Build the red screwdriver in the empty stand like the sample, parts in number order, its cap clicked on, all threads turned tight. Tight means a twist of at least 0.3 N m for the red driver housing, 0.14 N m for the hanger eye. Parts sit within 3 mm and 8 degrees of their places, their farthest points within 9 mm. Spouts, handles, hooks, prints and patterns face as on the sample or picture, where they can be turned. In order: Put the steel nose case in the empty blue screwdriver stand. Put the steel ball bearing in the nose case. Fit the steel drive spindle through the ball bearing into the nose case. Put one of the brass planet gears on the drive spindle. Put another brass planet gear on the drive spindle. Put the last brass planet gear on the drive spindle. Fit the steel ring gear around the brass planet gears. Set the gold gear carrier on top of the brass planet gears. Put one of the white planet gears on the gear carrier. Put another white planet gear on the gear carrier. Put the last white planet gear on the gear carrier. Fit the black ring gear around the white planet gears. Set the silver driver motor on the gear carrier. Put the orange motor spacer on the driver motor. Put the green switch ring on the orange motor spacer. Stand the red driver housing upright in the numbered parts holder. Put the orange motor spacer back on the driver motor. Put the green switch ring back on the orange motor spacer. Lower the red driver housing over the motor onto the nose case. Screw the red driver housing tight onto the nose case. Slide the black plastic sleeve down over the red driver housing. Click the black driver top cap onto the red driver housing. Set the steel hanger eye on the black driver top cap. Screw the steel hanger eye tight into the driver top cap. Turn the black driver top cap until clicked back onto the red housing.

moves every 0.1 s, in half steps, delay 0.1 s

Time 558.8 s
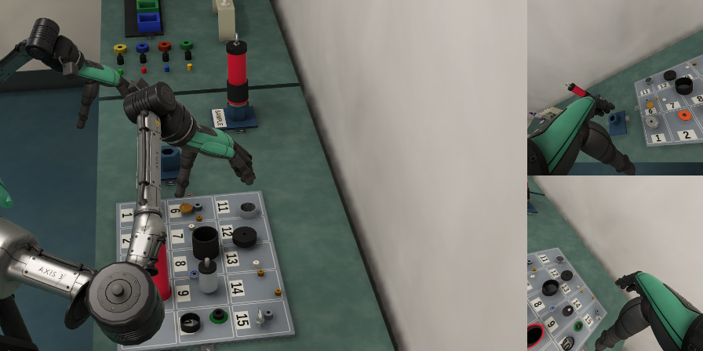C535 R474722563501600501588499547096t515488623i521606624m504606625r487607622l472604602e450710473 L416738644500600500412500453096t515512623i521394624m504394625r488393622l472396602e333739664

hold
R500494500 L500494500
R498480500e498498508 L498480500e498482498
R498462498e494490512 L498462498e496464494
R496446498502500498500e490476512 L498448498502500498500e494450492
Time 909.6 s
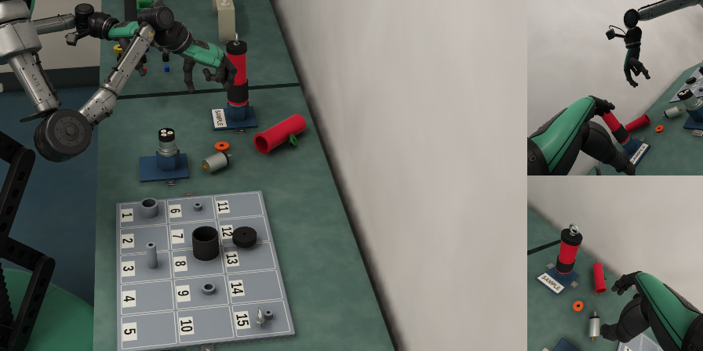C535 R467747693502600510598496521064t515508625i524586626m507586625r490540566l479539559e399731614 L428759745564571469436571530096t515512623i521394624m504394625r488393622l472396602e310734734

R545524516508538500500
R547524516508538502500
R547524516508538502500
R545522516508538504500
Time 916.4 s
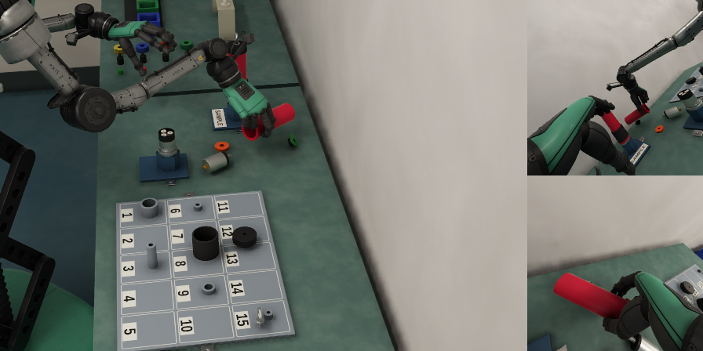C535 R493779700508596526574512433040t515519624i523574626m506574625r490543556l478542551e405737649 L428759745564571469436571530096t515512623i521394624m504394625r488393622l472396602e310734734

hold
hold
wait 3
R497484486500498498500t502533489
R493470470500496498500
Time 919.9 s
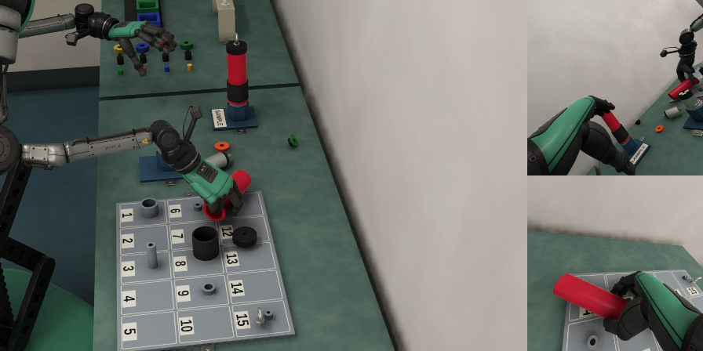C535 R473787633502595531590512458040t515519624i523574625m506574625r490543556l478542551e369731601 L428759745564571469436571530096t515512623i521394624m504394625r488393622l472396602e310734734

R502510496
R502510496
R502506498502500500500
hold
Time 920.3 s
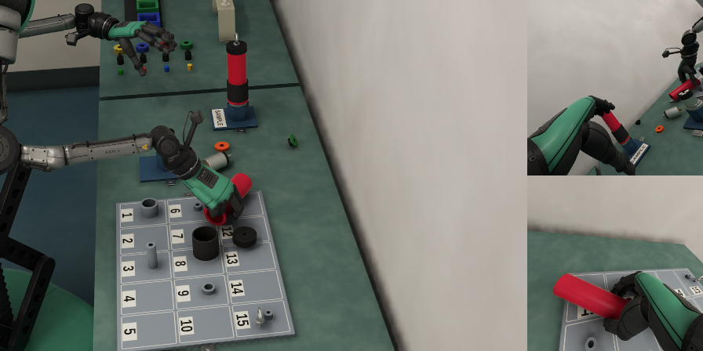C535 R474789632503594533590512458040t515519624i523574625m506574625r490543556l478542551e369731601 L428759745564571469436571530096t515512623i521394624m504394625r488393622l472396602e310734734

R500500498
hold
hold
Rt503526494i499486497m499486496
Rt501509499i500495499m500495499
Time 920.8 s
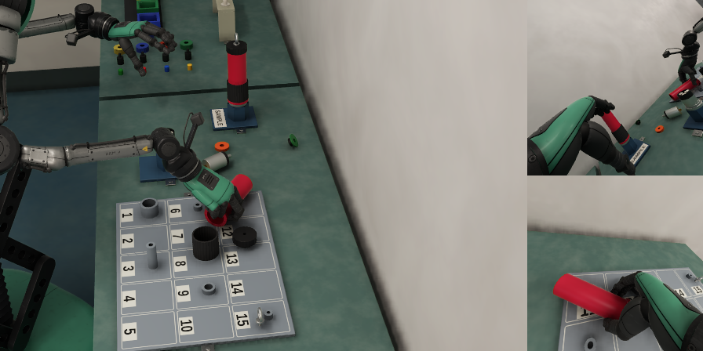C535 R474790632503594533590512458040t515519624i523574625m506574625r490543556l478542551e369731601 L428759745564571469436571530096t515512623i521394624m504394625r488393622l472396602e310734734

Rt500499500i500501500m500501500
Ri500502500
Rt500499500i500502500m500502500
Rt500499500i500502500m500502500
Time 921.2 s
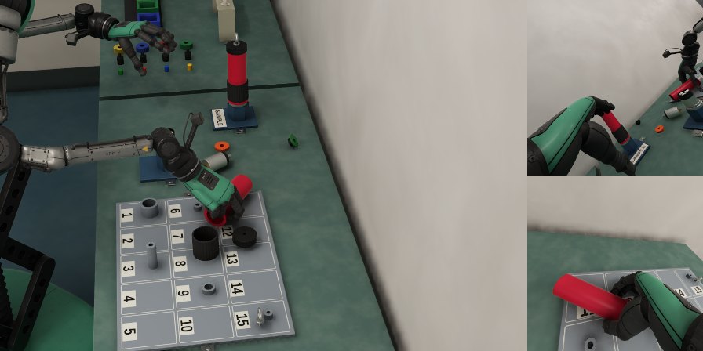C535 R474790632503594533590512458044t515516624i524576626m506575625r490543556l478542551e369731601 L428759745564571469436571530096t515512623i521394624m504394625r488393622l472396602e310734734

Rt500495500i500505500m500505500r500499501l500499501
Rt500491500i500510500m500510500r500499502
R500500500i500508500r500498506l501498505
Rr500499504l500499503
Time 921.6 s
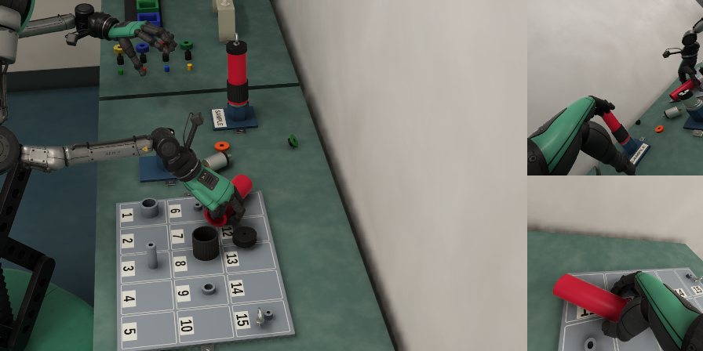C535 R474790632503594533590512458055t515511624i524582626m506581625r490542557l478541551e369731601 L428759745564571469436571530096t515512623i521394624m504394625r488393622l472396602e310734734

Rr500498504l501499506
Rr500498503
Rr500499503l501499504
Rr500500502
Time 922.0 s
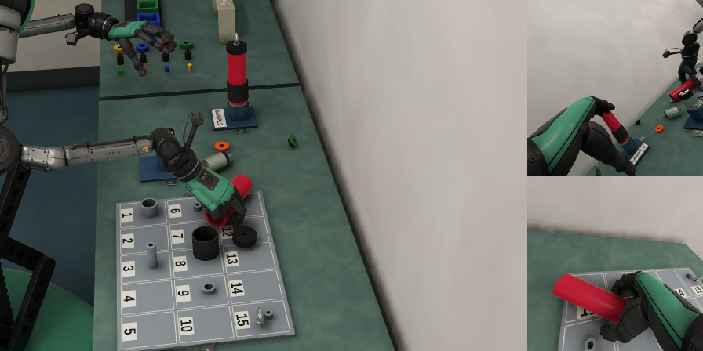C535 R474790632503594534590512458064t515507624i524586626m506586625r490539563l479539558e369731601 L428759745564571469436571530096t515512623i521394624m504394625r488393622l472396602e310734734

Rt500501500
Rr500501501
Rr500501501
Rr500501501
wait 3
R500486504498500500500
R502474508494500502500
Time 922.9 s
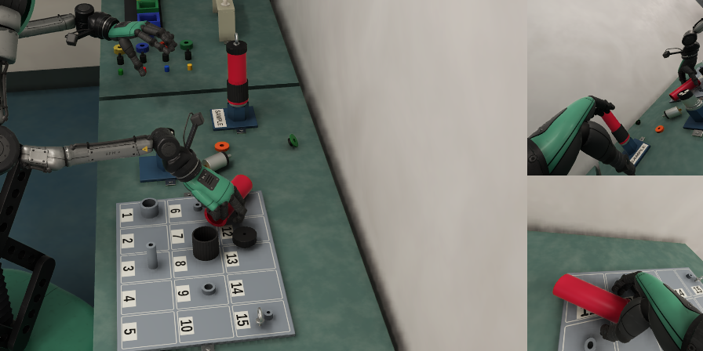C535 R474790632503594533590512458064t515507624i524586626m506586625r490540566l479539560e369731601 L428759745564571469436571530096t515512623i521394624m504394625r488393622l472396602e310734734

R507476514486500505500
R509490520480498505500
R509498522476498507500
R511498524474498507500
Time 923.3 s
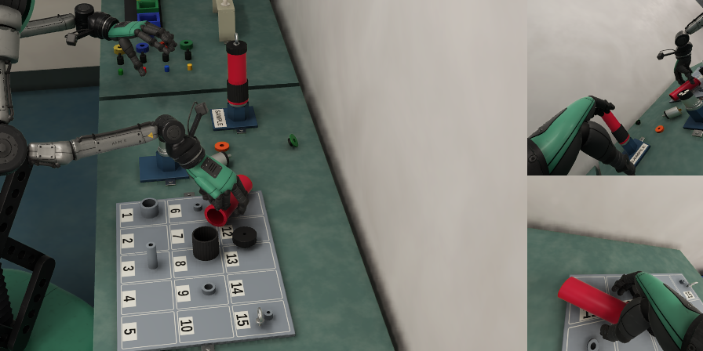C535 R475786635500597523590510458064t515507624i524586626m506586625r490540566l479539560e372731602 L428759745564571469436571530096t515512623i521394624m504394625r488393622l472396602e310734734

R511498524474498507500
R511498524474498507500
R509498522474498507500
R509498522474500509500
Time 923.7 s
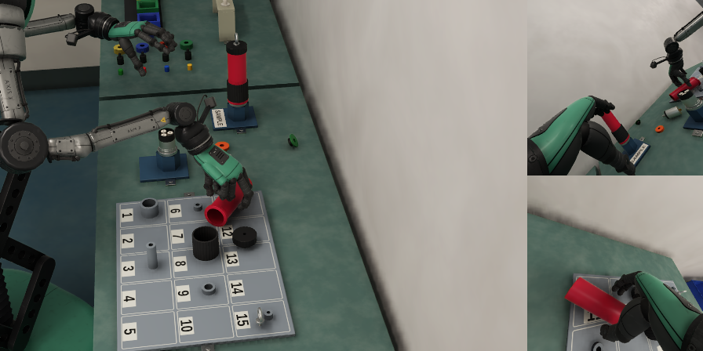C535 R477786639495600505590507457064t515507624i524586626m506586625r490540566l479539560e381732605 L428759745564571469436571530096t515512623i521394624m504394625r488393622l472396602e310734734

R511498524476500509500
R511498524476498507500
R511500522474498507500
R509500522474498507500
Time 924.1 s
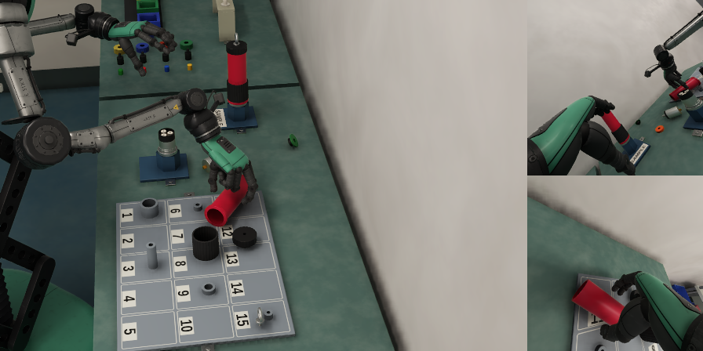C535 R479786643489599488590504457064t515507624i524586626m506586625r490540566l479539560e390733609 L428759745564571469436571530096t515512623i521394624m504394625r488393622l472396602e310734734

R511498522476498507500e547494526
R511498524476498509500
R511500522476498509500
R509500522476498507500
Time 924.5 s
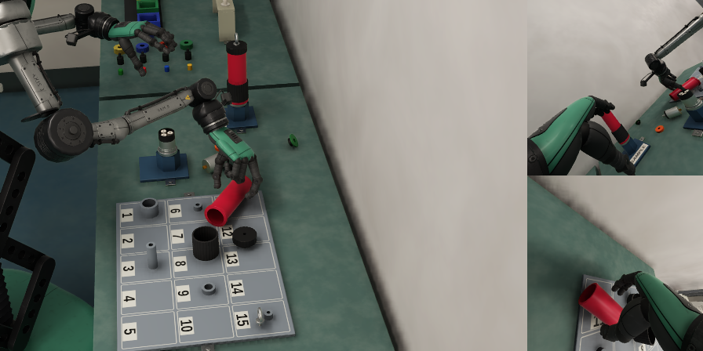C535 R481786647484594471590502457064t515507624i524586626m506586625r490540566l479539560e399732615 L428759745564571469436571530096t515512623i521394624m504394625r488393622l472396602e310734734

R507500520478500507500
R507500516484500505500
R504500508492500502500
hold
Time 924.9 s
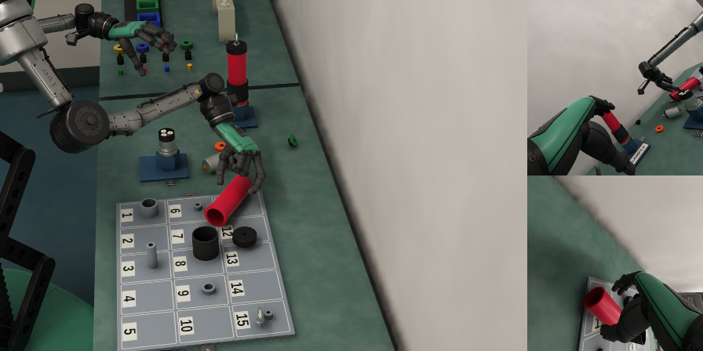C535 R483786650480589458591500458064t515507624i524586626m506586625r490540566l479539560e406731623 L428759745564571469436571530096t515512623i521394624m504394625r488393622l472396602e310734734

hold
R500498500500500500500
hold
hold
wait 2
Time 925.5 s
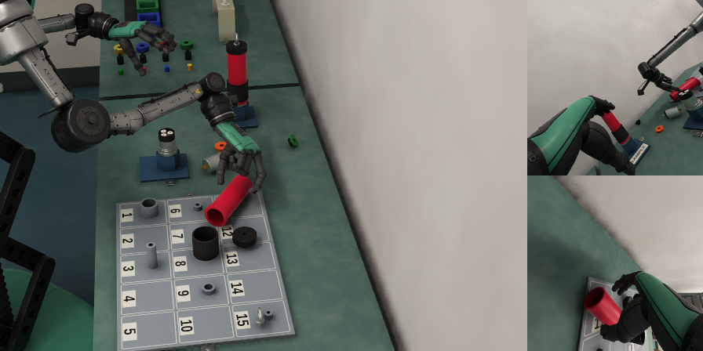C535 R483786650480588458591500458064t515507624i524586626m506586625r490540566l479539560e406731623 L428759745564571469436571530096t515512623i521394624m504394625r488393622l472396602e310734734

R498508502
R498518504500498500500
R498522506
R500520506
R500512504
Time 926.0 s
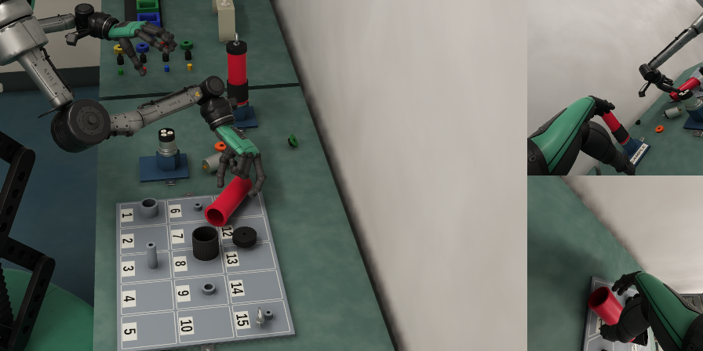C535 R482788651480588458591500458064t515507624i524586626m506586625r490540566l479539560e406732624 L428759745564571469436571530096t515512623i521394624m504394625r488393622l472396602e310734734

hold
hold
Rt500503500i500498500m500497500
Rt500505500i500496500m500495500
Rt500505500i500496500m500495500
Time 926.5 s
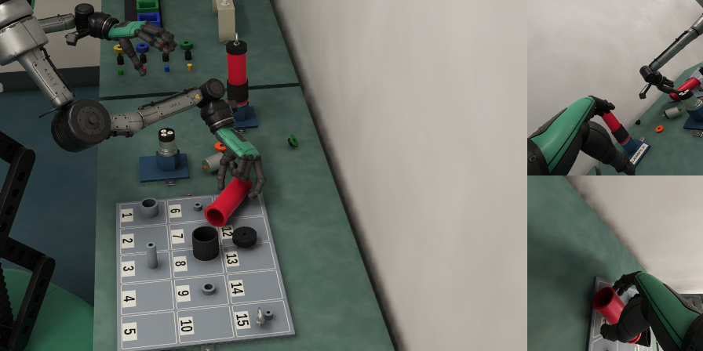C535 R482790651481588458591500458061t515509624i524585626m506585625r490540566l479539560e406732625 L428759745564571469436571530096t515512623i521394624m504394625r488393622l472396602e310734734

Rt500505500i500496500m500495500
Rt500504500i500495500m500495500
Rt500504500i500495500m500495500
Rt500504500i500495500m500495500
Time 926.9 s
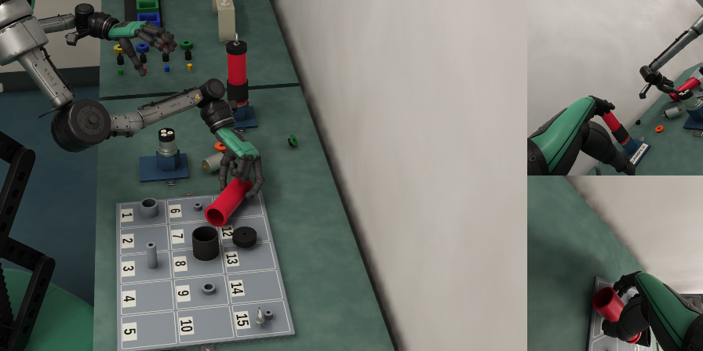C535 R482790651481588458591500458049t515515624i524579626m506578625r490540566l479539560e406732625 L428759745564571469436571530096t515512623i521394624m504394625r488393622l472396602e310734734

Rt500504500i500495500m500495500
Rt500499500i500494500m500499500
Rt501500500i500499500m500499500
Rt501514498i499495499m500494498r500500499l500500499
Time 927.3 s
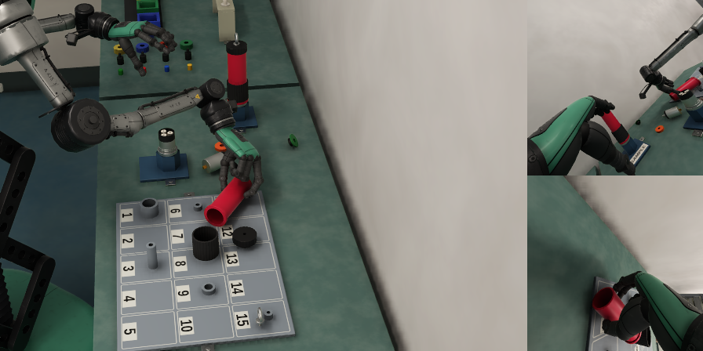C535 R482790651481588458591500458044t515515625i524574626m506575626r490540566l479539560e406732625 L428759745564571469436571530096t515512623i521394624m504394625r488393622l472396602e310734734

Rt502528494i499489497m500488496r500500497l500500497
Rt503535490i498484496m499483494
Rr500500497l501500497
Rt503534490i498482496m499482494r500500497l501501497
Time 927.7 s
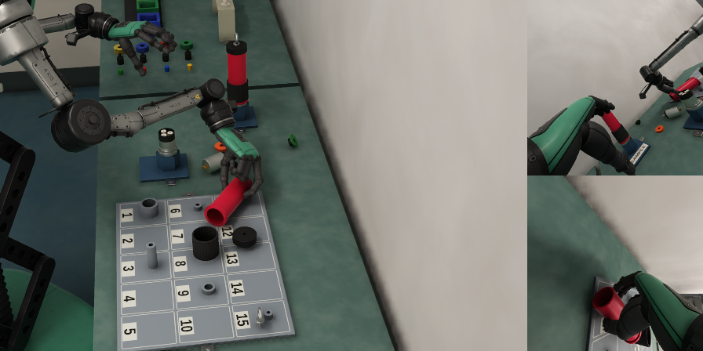C535 R482790651481588458591500458040t515518624i523574625m506574625r491540563l479539557e406732625 L428759745564571469436571530096t515512623i521394624m504394625r488393622l472396602e310734734

hold
Ri499482496r499500497l500500498
Rt502535489l500500498
Ri499483496r500501497l500500498
hold
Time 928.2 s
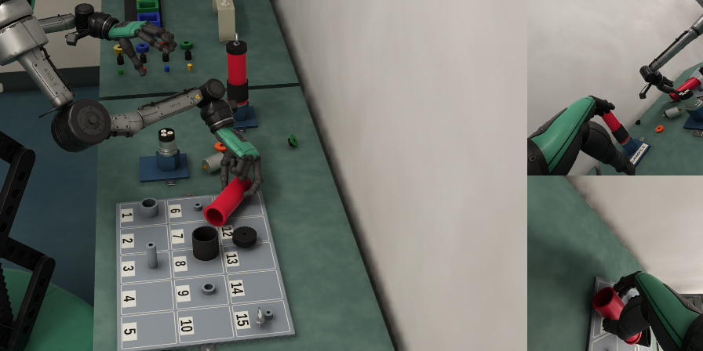C535 R482790651481588458591500458040t515518624i523573625m506573625r490540559l479540553e406732625 L428759745564571469436571530096t515512623i521394624m504394625r488393622l472396602e310734734

Rl500501499
Rr499501499l500501499
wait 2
R500488500r500501499l500501499
R498478500
R500470500
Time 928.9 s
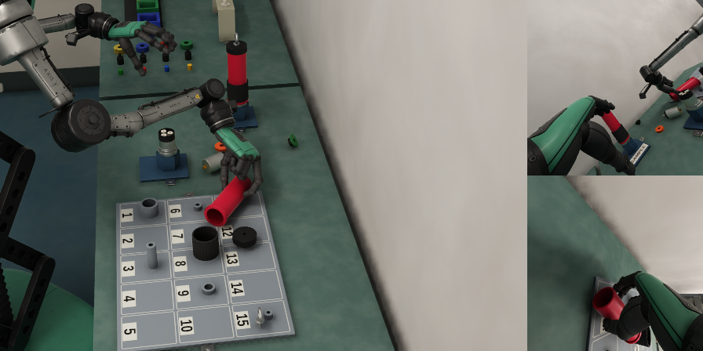C535 R482789651480588458591500458040t515518624i524573625m506573625r490542556l478541551e406732625 L428759745564571469436571530096t515512623i521394624m504394625r488393622l472396602e310734734

R500468500
R500468500
R500474500
R500484500
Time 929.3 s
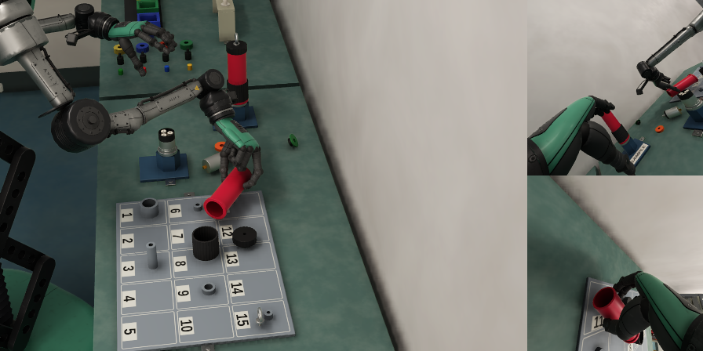C535 R482783651481589458591500458040t515518624i524573625m506573625r490542556l478542551e406731623 L428759745564571469436571530096t515512623i521394624m504394625r488393622l472396602e310734734

hold
hold
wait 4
R498492496506500498500
R496486492516498495500
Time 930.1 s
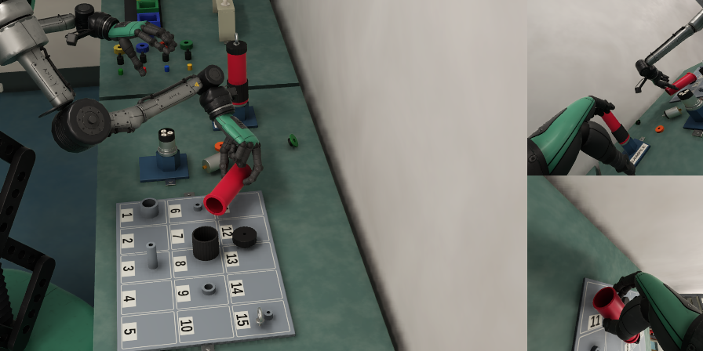C535 R482782651481588458591500458040t515518624i524573625m506573625r490542556l478542551e407731623 L428759745564571469436571530096t515512623i521394624m504394625r488393622l472396602e310734734

R493480486524498495500
R493476484528498493500e468496455
R493472484530498491500e464496455
R493472484532498491500
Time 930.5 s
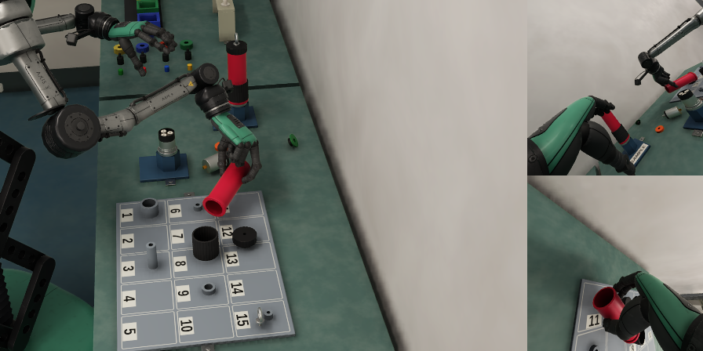C535 R482778649485594471591503460040t515518624i524573625m506573625r490542556l478542551e402731616 L428759745564571469436571530096t515512623i521394624m504394625r488393622l472396602e310734734

R493474482532498491500
R495474482532498491500
R493476482532496491500
R493476484530496491500
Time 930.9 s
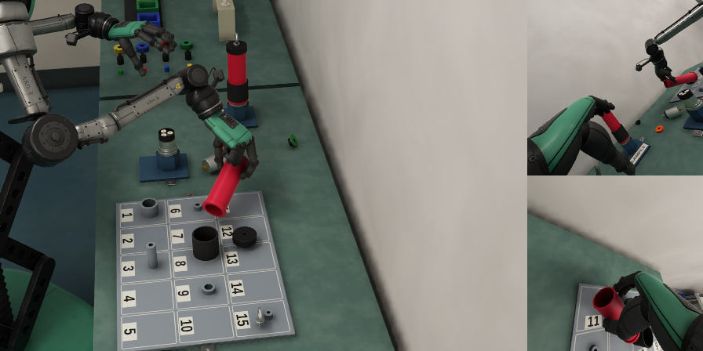C535 R481773647492599493592505462040t515518624i524573625m506573625r490542556l478542551e393731609 L428759745564571469436571530096t515512623i521394624m504394625r488393622l472396602e310734734

R493476482530498491500
R493476484532498491500
R493480482532498489500
R493484482530498489500
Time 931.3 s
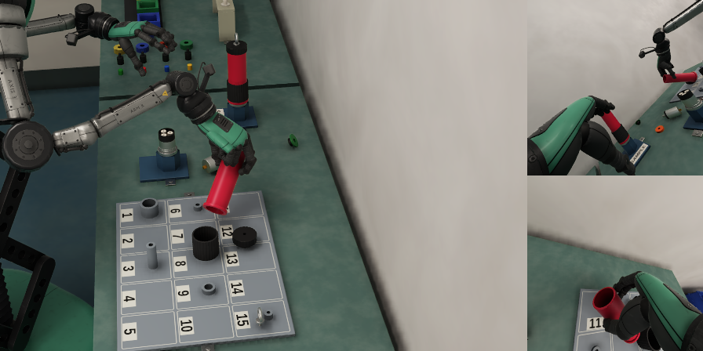C535 R480768644498599515594507465040t515518624i524573625m506573625r490542556l478542551e382732606 L428759745564571469436571530096t515512623i521394624m504394625r488393622l472396602e310734734

R493488482528498489500e456500490
R495492484528498491500e460498491
R495498486530498491500e460500495
R495500486530498489500
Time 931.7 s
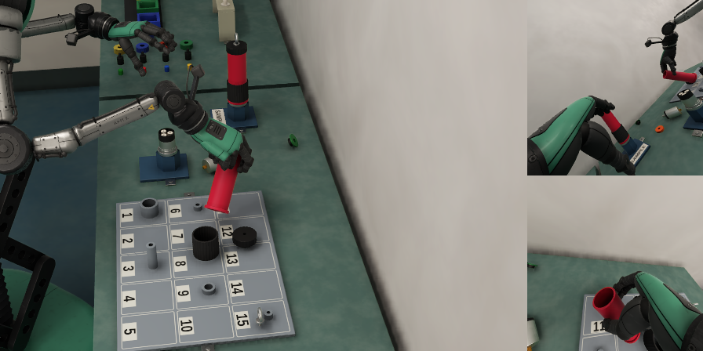C535 R479766641505594534595506468040t515518624i524573625m506573625r490542556l478542551e373733604 L428759745564571469436571530096t515512623i521394624m504394625r488393622l472396602e310734734

R493504484528498489500
R493504484528498489500
R493506486528498491500m500483495r500501500e471488485
R493506486528498491500e477478473
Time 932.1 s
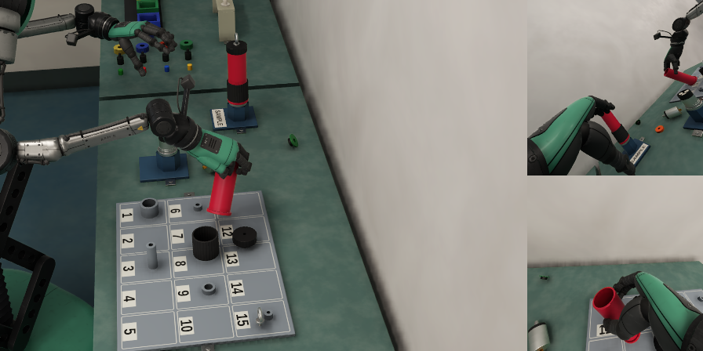C535 R478766639512584553596505471040t515518624i524573625m506573625r490542556l478542551e366733604 L428759745564571469436571530096t515512623i521394624m504394625r488393622l472396602e310734734

R493506484528498489500e479480477
R493506484528498489500e481482481
R495506486528498489500e487480480
R495506486528498489500e490490490
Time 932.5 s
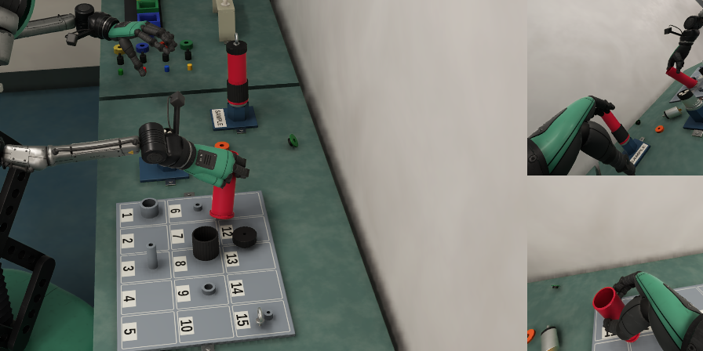C535 R477767636517571568596503473040t514518624i524573625m506574626r490543556l478542551e361729599 L428759745564571469436571530096t515512623i521394624m504394625r488393622l472396602e310734734

R495506486528500489500
R495504486528500489500
R496502490524500491500
R496502492518500493500
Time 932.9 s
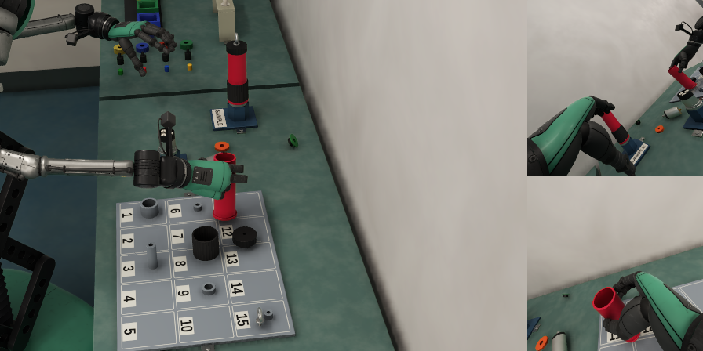C535 R476767634521556580597501474040t514518624i524573625m506574626r490543556l478542551e359729600 L428759745564571469436571530096t515512623i521394624m504394625r488393622l472396602e310734734

R498502496
R500500498504500498500
hold
hold
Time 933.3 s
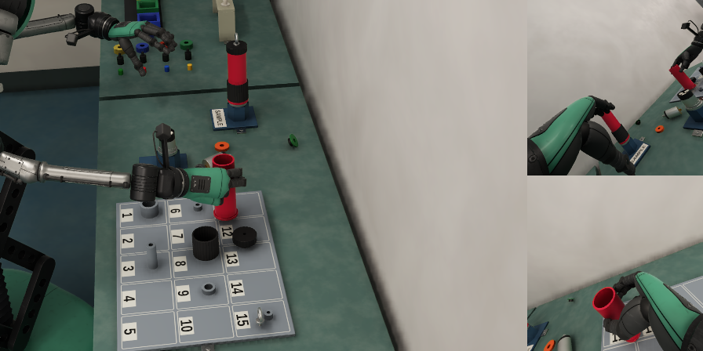C535 R476768633523548585597500474040t514519624i524573625m506574626r490543556l478542551e359732604 L428759745564571469436571530096t515512623i521394624m504394625r488393622l472396602e310734734

hold
Rt505534489m499482494
hold
hold
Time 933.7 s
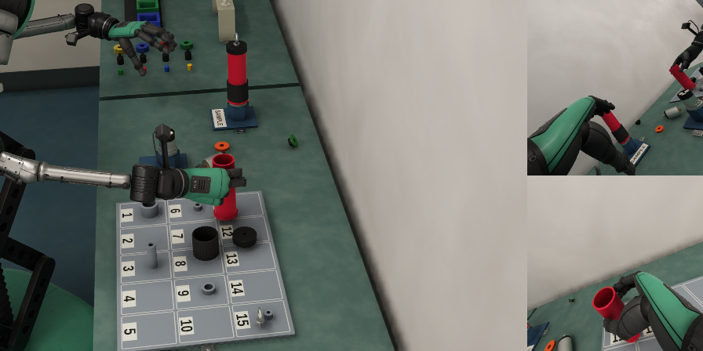C535 R476768633523548585597500474040t515519624i524573625m506574626r490543556l478542551e359732604 L428759745564571469436571530096t515512623i521394624m504394625r488393622l472396602e310734734

R500504500
R500508500
R500512500
R500512500
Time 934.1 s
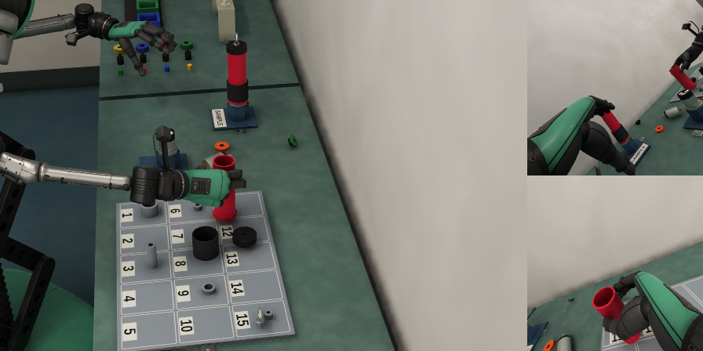C535 R476769633523548585597500474040t515519624i524574626m506573626r490543556l478542551e359733605 L428759745564571469436571530096t515512623i521394624m504394625r488393622l472396602e310734734

hold
hold
hold
R498502500
hold
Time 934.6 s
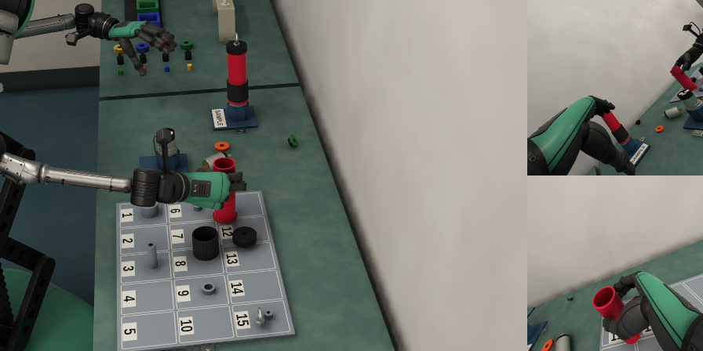C535 R476770633523548585597500474040t515519624i524574626m506573626r490543556l478542551e359733605 L428759745564571469436571530096t515512623i521394624m504394625r488393622l472396602e310734734

R500502500
hold
hold
hold
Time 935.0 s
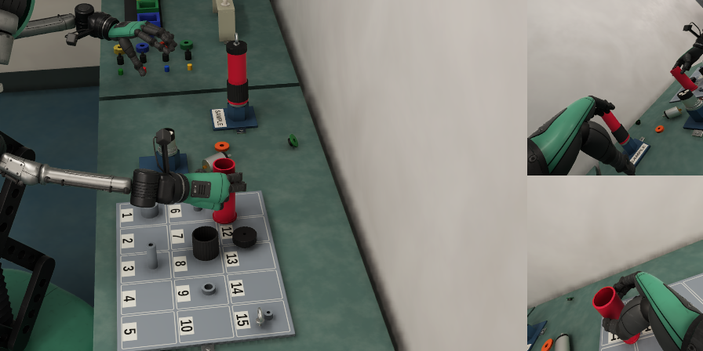C535 R476771633523548585597500474040t516519624i524574626m506573626r490543556l478542551e359733606 L428759745564571469436571530096t515512623i521394624m504394625r488393622l472396602e310734734

Rt501518496i499491498m500491497
Rt499500500i500499500m500499500
Rt500499500i500501500m500501500
Rt500499500i500502500m500502500
Rt501500500i500503500m500502500
Rt500499500i500503500m500503500
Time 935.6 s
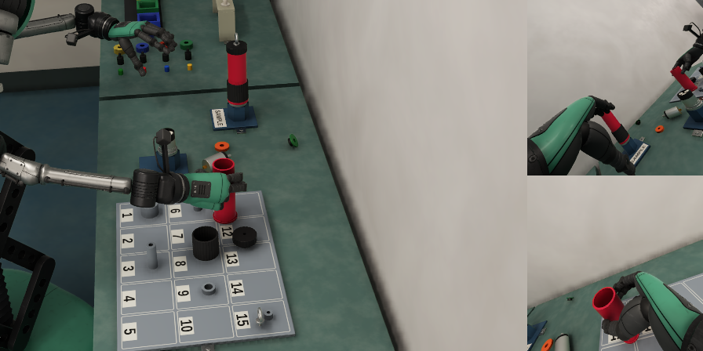C535 R476771633523548585597500474045t515515624i524576626m506575626r490543556l478542551e359733606 L428759745564571469436571530096t515512623i521394624m504394625r488393622l472396602e310734734

Rt500493500i500507500m500507500r500498503l500499503
Rt500490500i500511500m500511500r500497504
Rt500492500i500508500r500498506l501498506
Rl501499504
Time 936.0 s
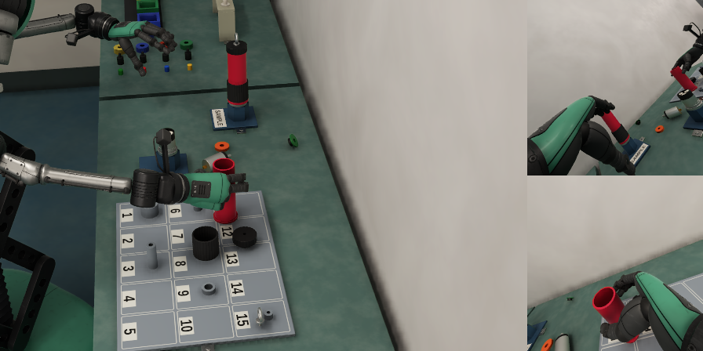C535 R476771633523548585597500474062t516508625i524585626m506585626r490541559l478541554e359733606 L428759745564571469436571530096t515512623i521394624m504394625r488393622l472396602e310734734

Rt500499500l500500503
Rr500500502l500500502
Rr500500502l501499502
Rr500500502l501500501
Rr500500502l500500501
Rl500500501
hold
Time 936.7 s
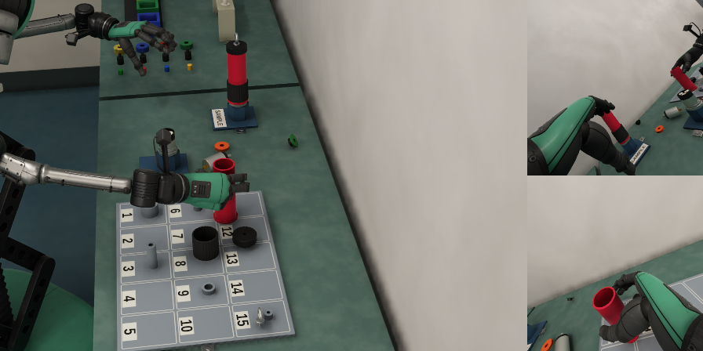C535 R476771633523548585597500474066t515506624i524587626m506587626r490540566l478539559e359733606 L428759745564571469436571530096t515512623i521394624m504394625r488393622l472396602e310734734

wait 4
R495492486
R491482472
R489476460
R488474458
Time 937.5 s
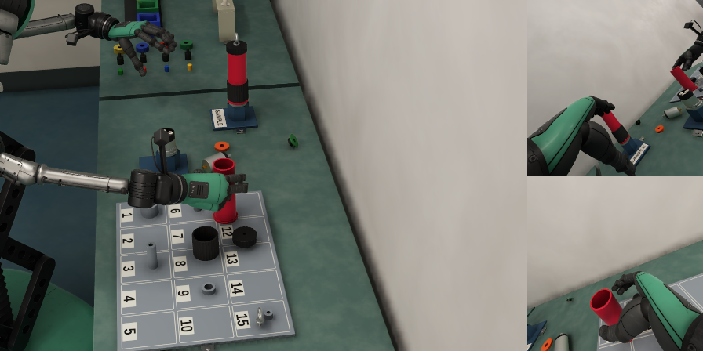C535 R475768629523548585597500474066t515506624i524587626m506587626r490540566l479539560e358733605 L428759745564571469436571530096t515512623i521394624m504394625r488393622l472396602e310734734

R488474458
R489468462498500502500
R489448480492502506500e482462459
R488428504486502513500
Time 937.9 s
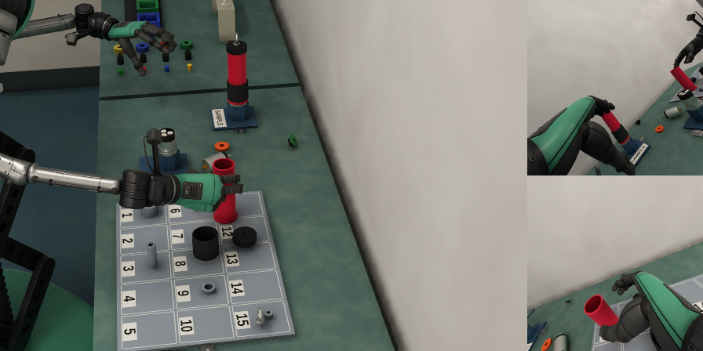C535 R473762621523549584596500474066t515506624i524587626m506587626r490540566l479539560e356730601 L428759745564571469436571530096t515512623i521394624m504394625r488393622l472396602e310734734

R489426528483504517500
R490436544479506519500
R492458556477508521500e509454464
R496478566477508521500e523484483
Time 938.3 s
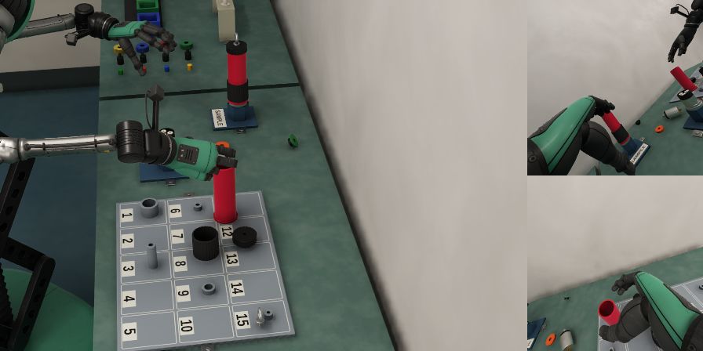C535 R470749627519563576595508470066t515506624i524587626m506587626r490540566l479539560e353716589 L428759745564571469436571530096t515512623i521394624m504394625r488393622l472396602e310734734

R501494570477510519500
R501502572477510519500
R501502570475512519500
R501504570475512517500
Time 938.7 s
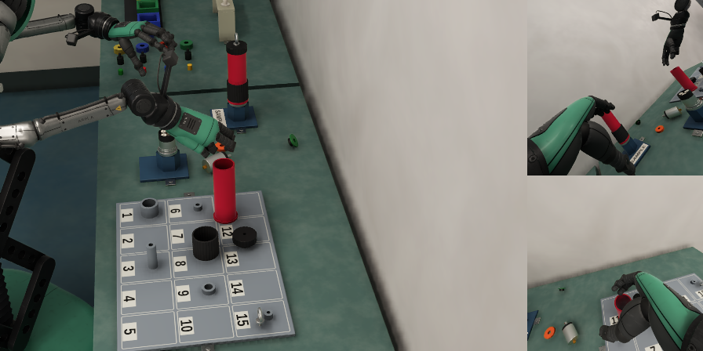C535 R470748641514576563591515462066t515506624i524587626m506587626r490540566l479539560e360715587 L428759745564571469436571530096t515512623i521394624m504394625r488393622l472396602e310734734

R501508570475512517500
R501512568475512517500
R500520566475512517500
R500526564475512515500
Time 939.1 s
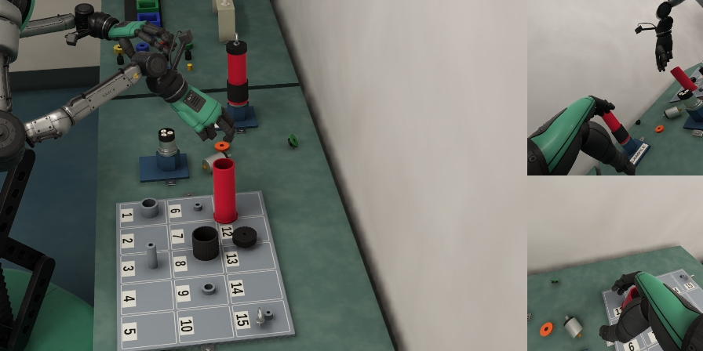C535 R470751654508588547585518451066t515506624i524587626m506587626r490540566l479539560e376718589 L428759745564571469436571530096t515512623i521394624m504394625r488393622l472396602e310734734

R500532562473512515500e605492532
R500536560473512515500
R502542556472514513500
R502546556474514513500
